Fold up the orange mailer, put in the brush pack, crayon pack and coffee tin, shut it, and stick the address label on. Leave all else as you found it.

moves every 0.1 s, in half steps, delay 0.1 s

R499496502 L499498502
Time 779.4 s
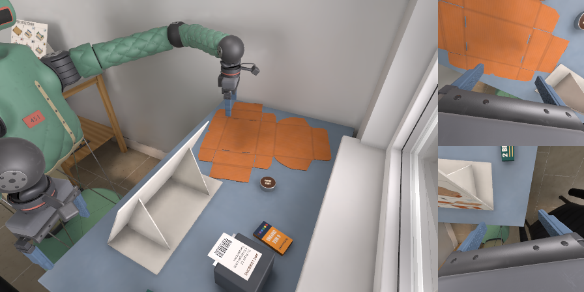C540 R415623326500600500479500402110e304587268 L507630465500600500479500402110e446593575

E509500
E533500
E566500
E599500
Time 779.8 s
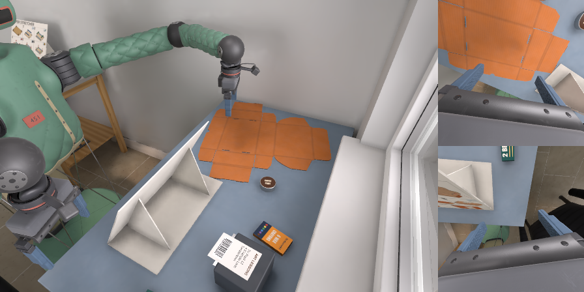C540 R415623326500600500479500402110e304587268 L507630465500600500479500402110e446593575

E622500
E631500
E626500
E605500
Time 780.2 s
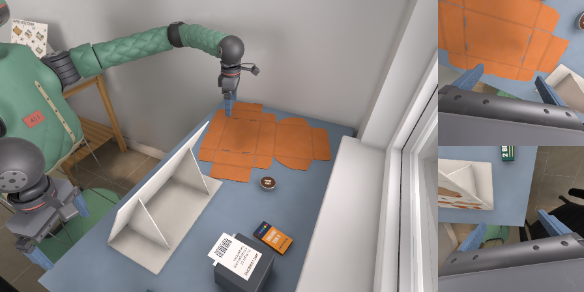C540 R415623326500600500479500402110e304587268 L507630465500600500479500402110e446593575

E572500
hold
hold
hold
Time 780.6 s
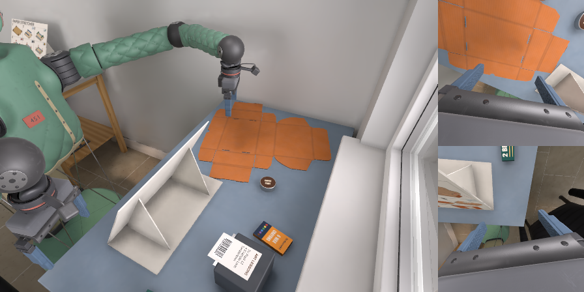C540 R415623326500600500479500402110e304587268 L507630465500600500479500402110e446593575

hold
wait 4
R498498503
hold
Re510490500 Le504500491
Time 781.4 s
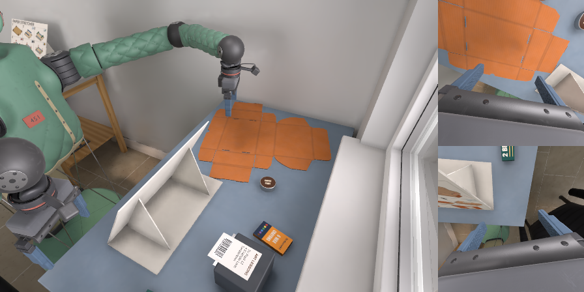C540 R415623326500600500479500402110e304587268 L507630465500600500479500402110e446593575

R499496502
Re510486500 Le506496492
hold
R499496502e509480502 Le506492492
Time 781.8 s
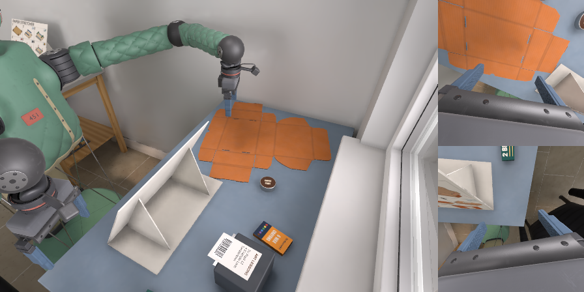C540 R415623326500600500479500402110e304585268 L507630466500600500479500402110e446591576

Re507480500 Le505494494
Re510478500 L499496502e506490492
Re510478500 Le506492492
Re510476500 Le505490494
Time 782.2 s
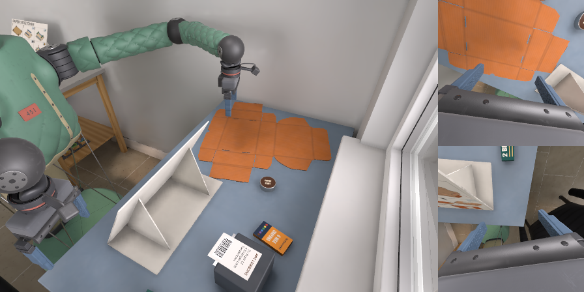C540 R415623326500600500479500402110e303580268 L507630465500600500479500402110e446588576

R498498503e510476500 Le505490494
Re510472500 Le505488494
Re510470500 Le506486492
Re510470500 Le506484492
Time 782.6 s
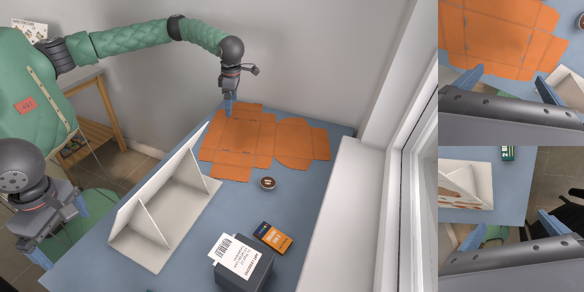C540 R415623326500600500479500402110e303575268 L507630465500600500479500402110e446584576

Re512470501 L498500503e506484492
Re512468501 Le506484492
Re513470499 Le504488491
Re513468499 Le504486491
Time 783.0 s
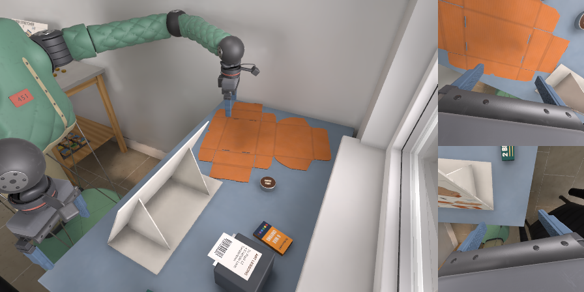C540 R415623326500600500479500402110e303569268 L507630465500600500479500402110e446580577

Re513466499 Le504484491
Re514464501 Le506482489
Re514464501 Le506482489
Re514466501 Le506486489
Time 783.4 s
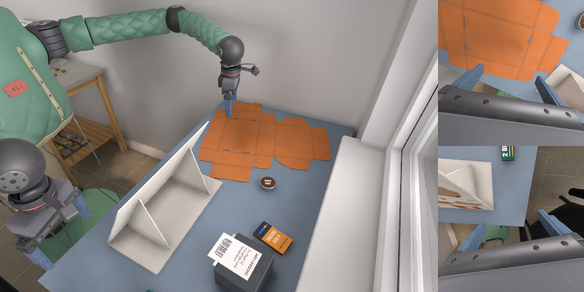C540 R415623326500600500479500402110e303562267 L507630465500600500479500402110e446574577

Re516470499 Le503490490
Re517468500 Le506486489
Re517466500 Le504482488
Re517462500 Le504482488
